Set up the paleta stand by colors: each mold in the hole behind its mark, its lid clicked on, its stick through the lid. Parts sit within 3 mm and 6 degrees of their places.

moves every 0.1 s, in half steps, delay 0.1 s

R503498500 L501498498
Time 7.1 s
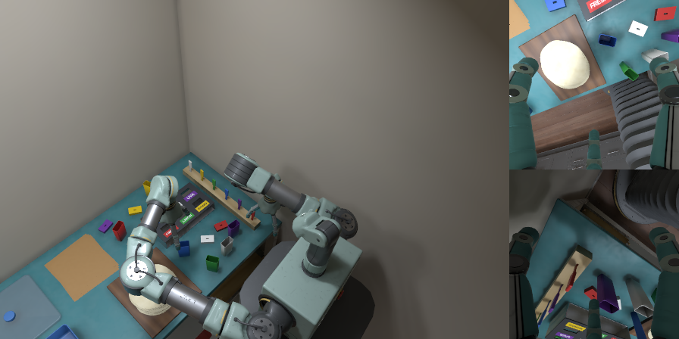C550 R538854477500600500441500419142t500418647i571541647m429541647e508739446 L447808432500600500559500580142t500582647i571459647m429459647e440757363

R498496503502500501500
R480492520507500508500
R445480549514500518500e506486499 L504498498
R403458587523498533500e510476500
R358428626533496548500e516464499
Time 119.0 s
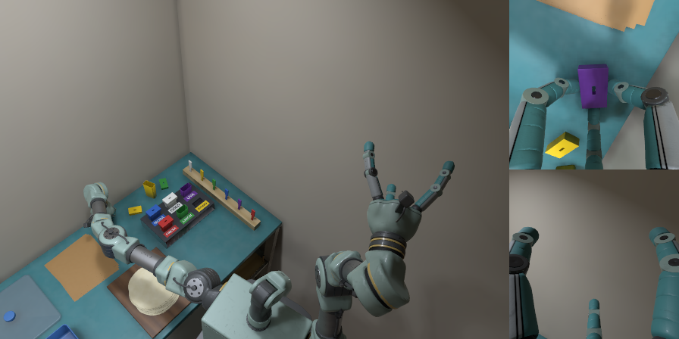C550 R582640369532482593587544479142t500418647i571541647m429541647e565712346 L362881479496600503400496494038t500527647i524485647m477486646e399810417

Lt500501499m504503500
Lt500498499i499501499m500501500
Lt500493498i492505497m505503498
Lt500488496i486508494m511506495
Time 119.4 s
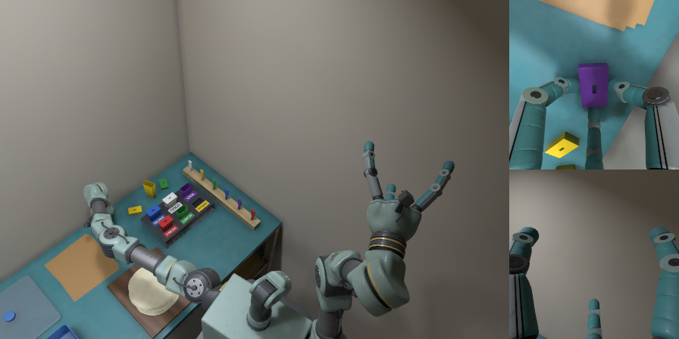C550 R582640369532482593587544479142t500418647i571541647m429541647e565712346 L362881479496600503400496494038t500528647i524486647m479488647e399810417

Lt500485495i482511492m516509492
hold
L503496492
Lm514508493
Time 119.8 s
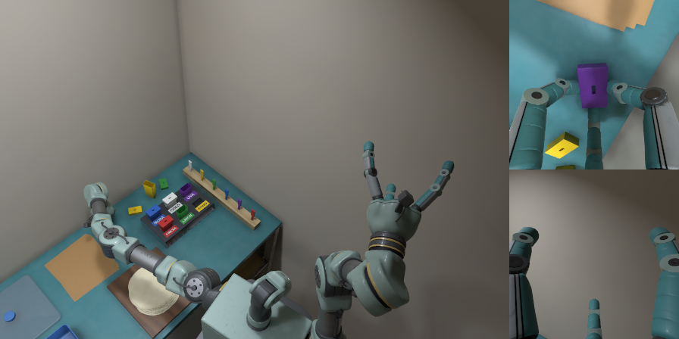C550 R582640369532482593587544479142t500418647i571541647m429541647e565712346 L362881479496600503400496494034t500525646i522486646m480489646e399810417

hold
hold
hold
L502480497
L504464498
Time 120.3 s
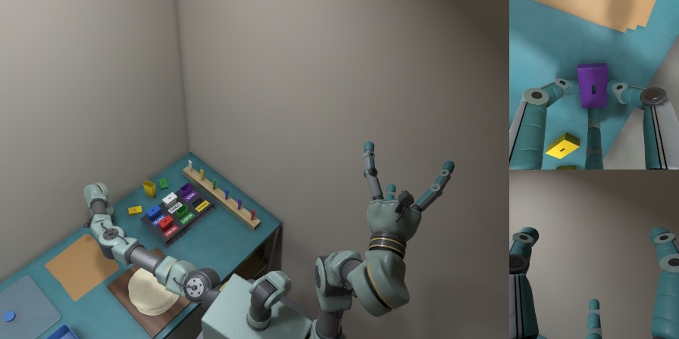C550 R582640369532482593587544479142t500418647i571541647m429541647e565712346 L362881479496600503400496494034t500525646i522486646m480489646e399811416

L508440499
L514420501502502501500i485512493m514507493e493490487
L531402509502504501500
L549392518502506504500
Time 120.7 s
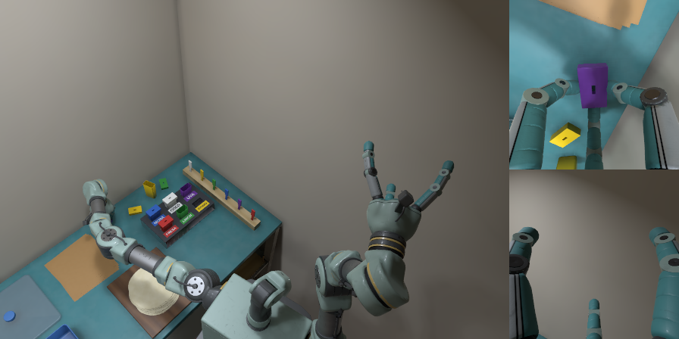C550 R582640369532482593587544479142t500418647i571541647m429541647e565712346 L363875479496600503400496494034t500525646i523486646m480488646e398809415

L575394530501508506500
L598402540501510506500
L618418550501510506500
L629432556501510506500
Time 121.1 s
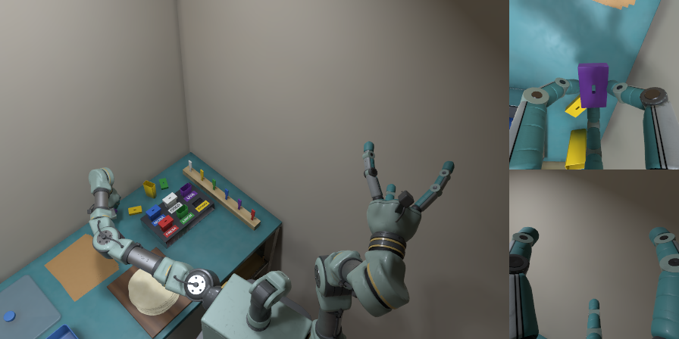C550 R582640369532482593587544479142t500418647i571541647m429541647e564712346 L372859484493600504400493498034t500525646i523487646m481488645e397806414

L636448559501510506500
L638460560501510506500
L641472560501512506500
L641482563500512507500
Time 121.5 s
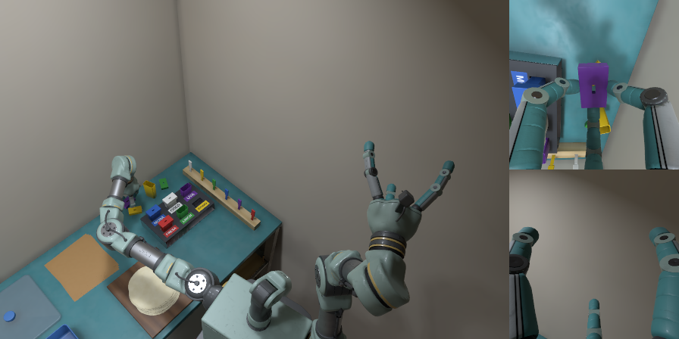C550 R582640369532482593587544479142t500418647i571541647m429541647e564712346 L395849495490599505401490504034t500525646i523487646m481488645e402800423

L642488561500512507500
L644492562501512506500
L644496562501510506500
L642498561502510507500e577466580
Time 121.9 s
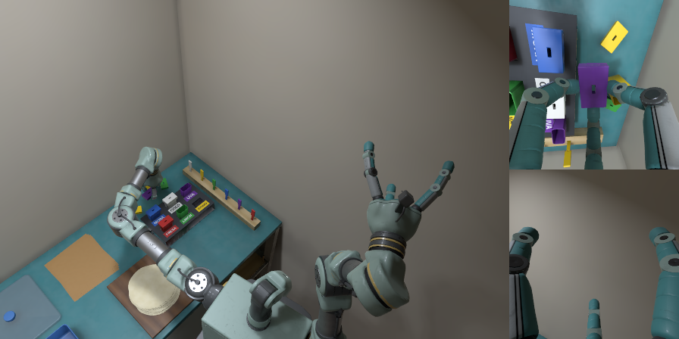C550 R582640369532482593587544479142t500418647i571541647m429541647e564712346 L417848505486599506402486511034t500525646i523487646m481488645e410796435

L636500559502510507500e583470582
L626500556502510507500i483511492m512508494
L609502548501510506500
L594506539
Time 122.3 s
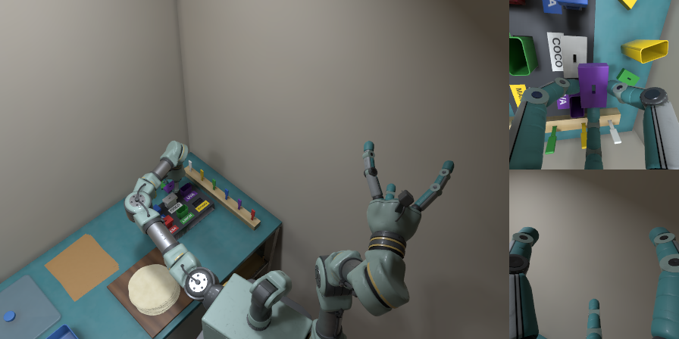C550 R582640369532482593587544479142t500418647i571541647m429541647e564712346 L437848515483598507403482516034t500525646i523486646m481488645e423792447

L569510528500506503500
L548510517
L527506508
hold
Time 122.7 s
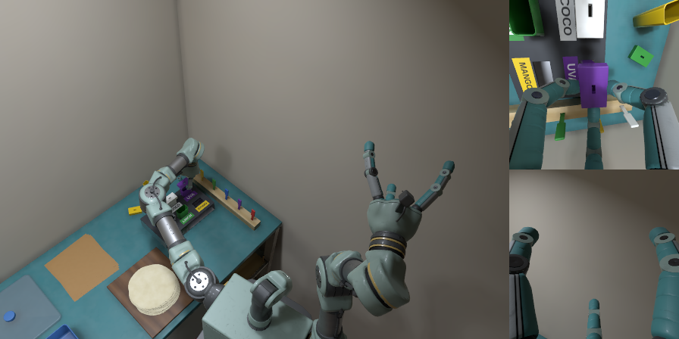C550 R582640369532482593587544479142t500418647i571541647m429541647e564712346 L448850520481598507404480519034t500525646i523486646m481488645e430791452

hold
hold
hold
hold
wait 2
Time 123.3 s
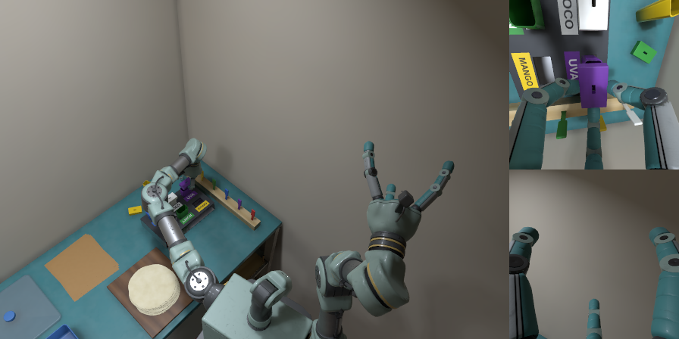C550 R582640369532482593587544479142t500418647i571541647m429541647e564712346 L449851521481598508404480519034t500525646i523486646m481488645e430791452

L498496499
hold
hold
hold
hold
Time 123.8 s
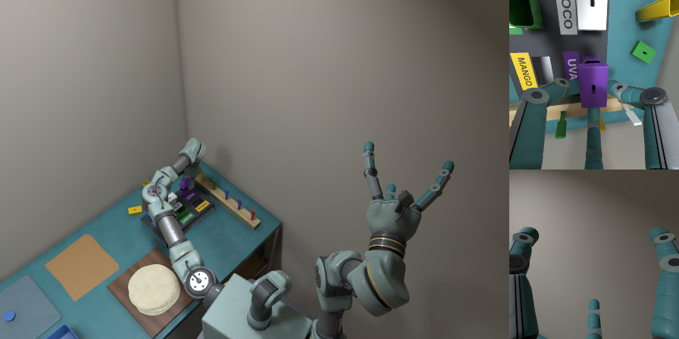C550 R582640369532482593587544479142t500418647i571541647m429541647e564712346 L449851521481598508404480519034t500525646i523486646m481488645e431791452

L501510498496502502500
L501520498494504505500
L501528498
L501526498
L501518498
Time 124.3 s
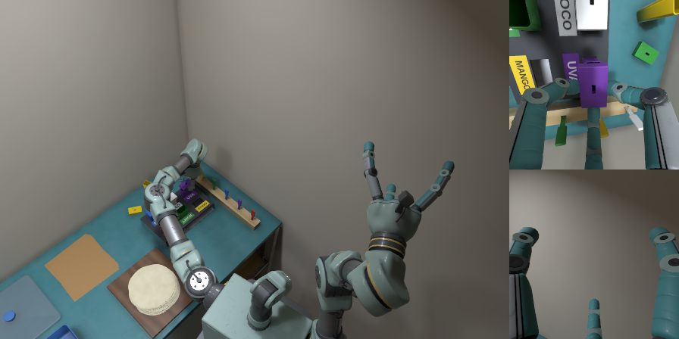C550 R582640369532482593587544479142t500418647i571541647m429541647e564712346 L449854521480598505405479521034t500525646i523486646m481488645e432792453

L500510497
L494502495
L488498496t501487494i483512491m512507495
L488496496500500497500
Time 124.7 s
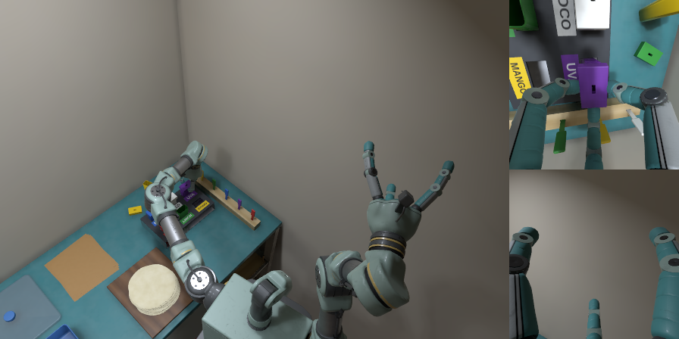C550 R582640369532482593587544479142t500418647i571541647m429541647e564712346 L448857521479598505405479521034t500525646i523486646m481488645e433793453

L490498497498500493500
L492498497497500488500
L494500498496500482500
L494502498496500479500
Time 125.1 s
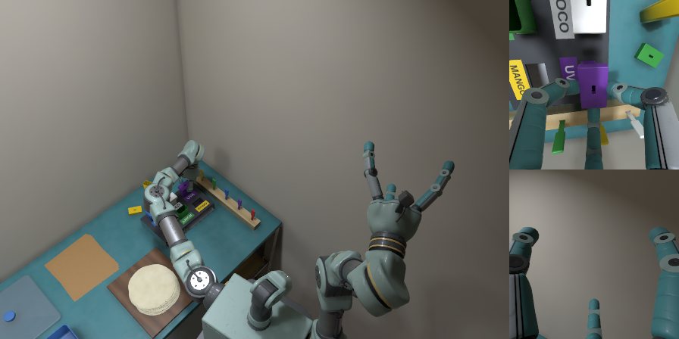C550 R582640369532482593587544479142t500418647i571541647m429541647e564712346 L447857521484599504404484522034t500525646i523486646m481488646e431794453

L496502499496500479500
L500502497497500485500
L504502498497500490500
hold
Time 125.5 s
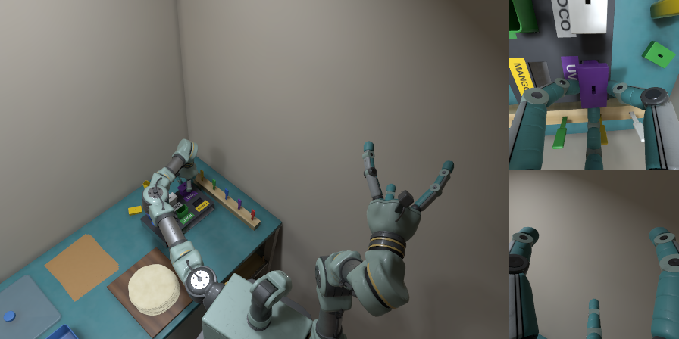C550 R581640369532482593587544479142t500418647i571541647m429541647e564712346 L447858521493600502403493522034t500525646i523486646m481488646e431795452

L505498496
hold
hold
hold
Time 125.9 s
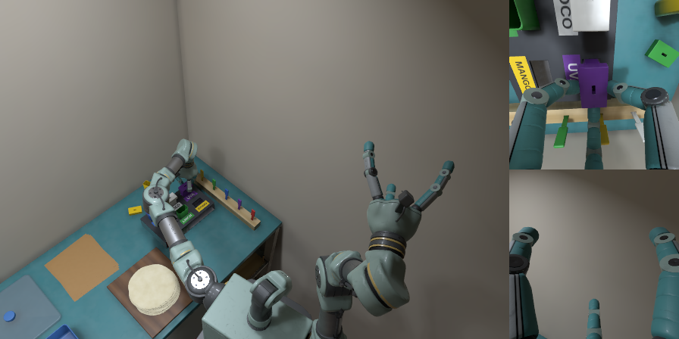C550 R582640369532482593587544479142t500418647i571541647m429541647e564712346 L447858521495600501403495522034t500525646i523486646m480488646e431795452

Lt501490496i487510494m509505496
Lt500497499i496503499m503502499
Lt500501500i501500500m499500500
Lt500502500i502499500m498499500
Lt500503500i502499500m497498500
Lt500503500i503498500m497498500
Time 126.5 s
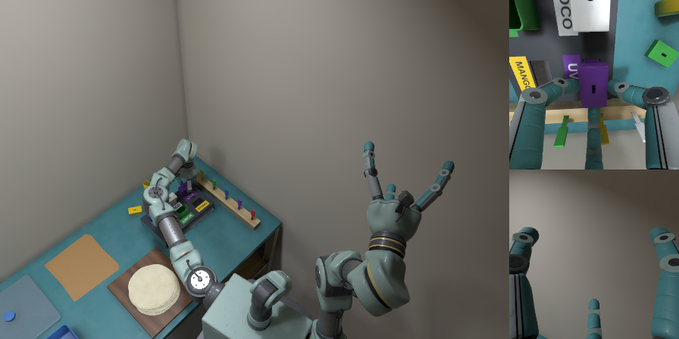C550 R582640369532482593587544479142t500418647i571541647m429541647e564712346 L447858521495600501403494522038t500528646i525485647m479488646e431795453

Lt500503500
Li501499500m496498500
Li501500500
Lt500501500m497498500
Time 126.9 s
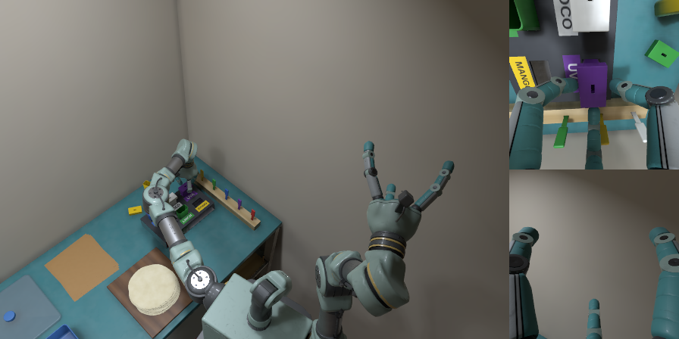C550 R582640369532482593587544479142t500418647i571541647m429541647e564712346 L447858521495600501403494522046t500531646i527484647m474485646e431795453

L502494497
L502486497
L501474496501500498500
L499468494500500497500
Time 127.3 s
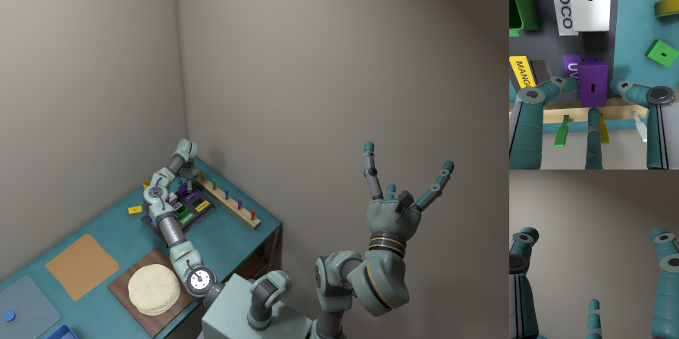C550 R582640369532482593587544479142t500418647i571541647m429541647e564712346 L447857521495600501403494522047t500532646i527484647m473484646e431795453

L496470492499500494500t500496500i496502500m502502500
L490480487499500492500t500489500i490506500m509506500
L486490482497500490500t500489500i490506500
L488496483t500488500i489506500m510505500
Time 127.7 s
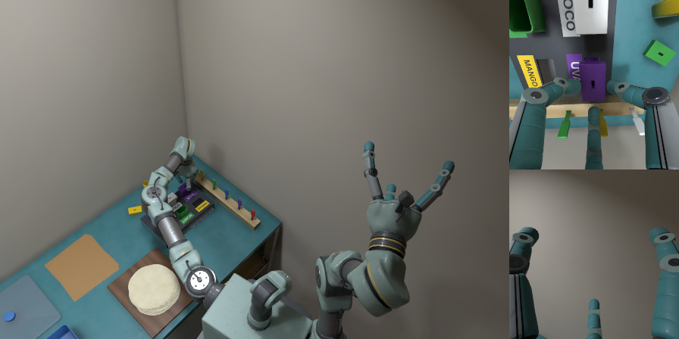C550 R582640369532482593587544479142t500418647i571541647m429541647e564712346 L447854520498600501402498522035t500525646i522487647m477487646e430794452

Lt500495500i495503500m504502500
L498504493t500495500i495503499m504502500
L501512496t500495500i495503499m504502500
L502518497i495503500
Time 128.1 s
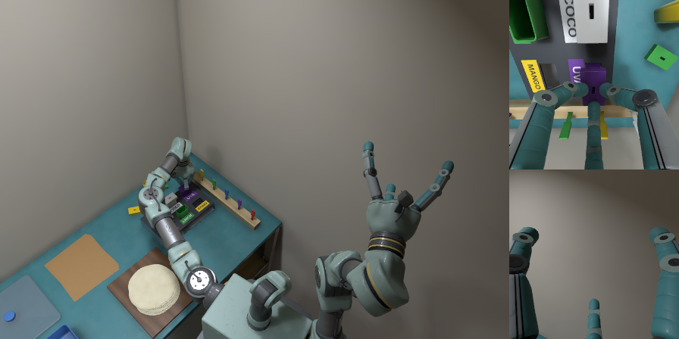C550 R582640369532482593587544479142t500418647i571541647m429541647e564712346 L445855519500600500402500522016t500515647i513492646m485491646e428794450

L502520497t500495500m504502500
L501524496t500495500i496502500m504503500
L500530497t500495500i496502500
L500532497t500495500i496502500m504502500
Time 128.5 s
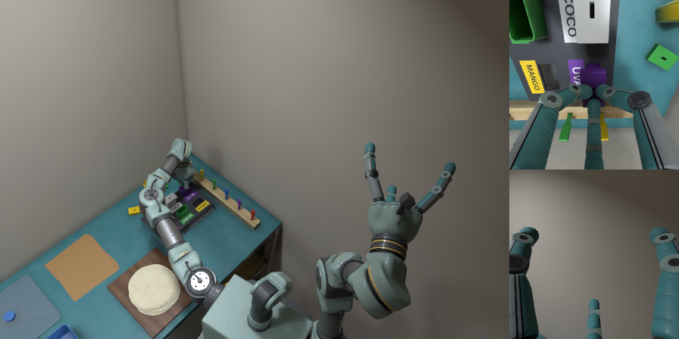C550 R582640368532482593587544479142t500418647i571541647m429541647e564712346 L445855519500600501402500522007t500511647i508494646m489493646e428795450

L501534498t500495500i497503500m504503500
Li497503500
Lt500495500i497503500m503503500
Lm504503500
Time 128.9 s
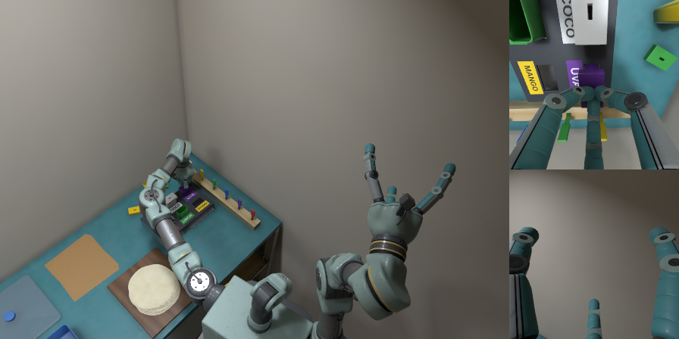C550 R582640367532482593587544479142t500418647i571541647m429541647e564712346 L445855519499600502402499522000t500508647i505496647m492495647e428795451

Li498502500
Lt500498499i499501499m501501499
Lt500493497i493505496m508505496
Lt500488493i487508491m514508491
Lt500484492i483510489m517510489
L505528496t500487493i485509490m515508490
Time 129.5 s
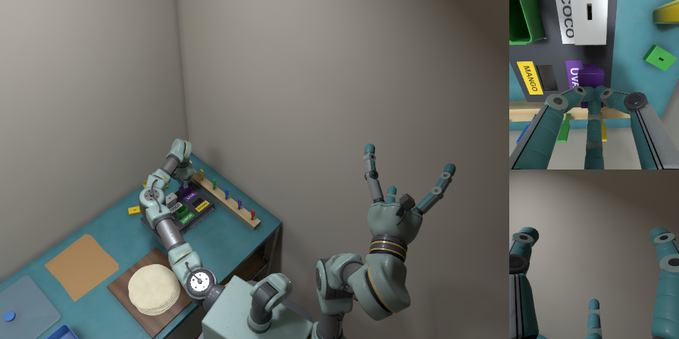C550 R582640367532482593587544479142t500418647i571541647m429541647e564712346 L445855519499600502402499522000t500508646i505498646m493497646e428795451

L504514498t500494497i493503495m507503495
L502492497t500502500i503498500m499498500
L501464496t500505501i506496501m496496501
L489436489t500510501i510494501m492495501
L464410475t500517501i515491501m486492501
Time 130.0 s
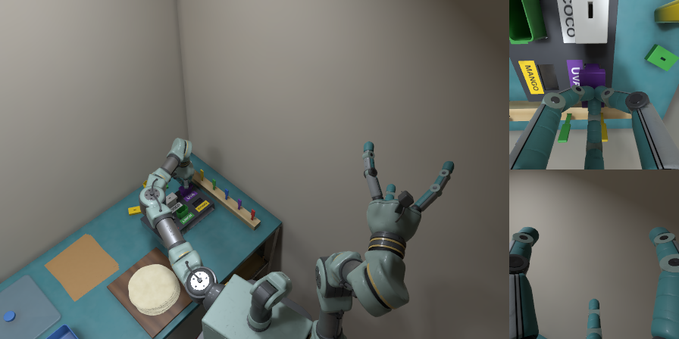C550 R581640370532482593587544479142t500418647i571541647m429541647e565712346 L445854519500600500402500522005t500511646i509495646m491495646e428793451

L433408459t500520500i518490500m482490500
L405426447i514492500m486492500
L388454442
L383478443t500502500
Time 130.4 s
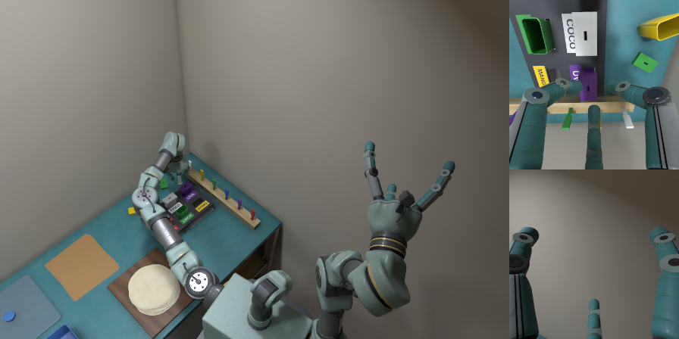C550 R582640368532482593587544479142t500418647i571541647m429541647e564712345 L437842515500600500402500522042t500530647i525486646m475486646e422790446

L390494446
L405504452
L428508460
L450512469
